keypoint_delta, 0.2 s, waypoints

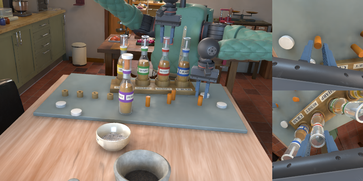R 156 262 1217, 0 100 0, -93 0 37, 34. L 308 458 1040, 0 100 0, -93 0 38, 26. Base. Camera 1449, 2 40 92, 100 -4 0

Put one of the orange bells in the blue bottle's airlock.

R499503500513499495489499505 L500499499510501496488501505 B500500500
